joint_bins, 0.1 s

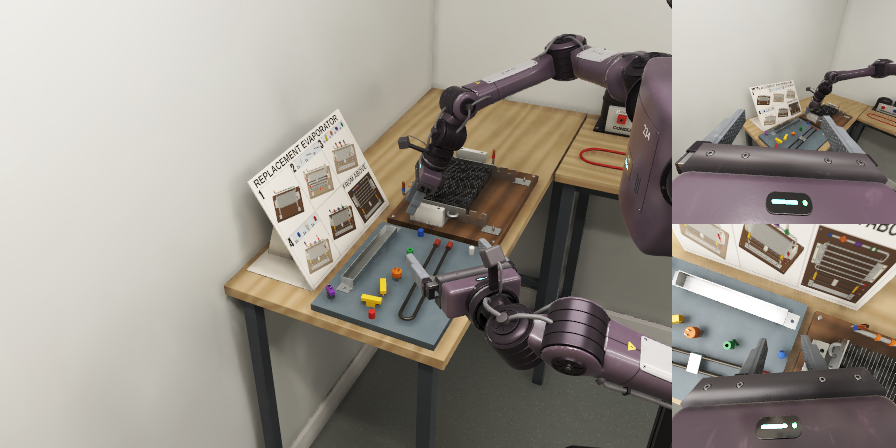R joints 67 67 -82 98 -54 -19 -71, 549 -332 109, 41 4 -91, 8 -100 0, 48. L joints -19 59 38 114 -53 44 -124, 457 274 403, 44 -90 -7, -90 -44 -2, 110. Torso joints 881. Base. Camera 467 1142 1045, 15 -82 -56, -99 -15 -5

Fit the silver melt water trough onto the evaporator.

135 123 121 122 129 135 117 111 128 128 128 128 128 128 128 255 129 128 128 128
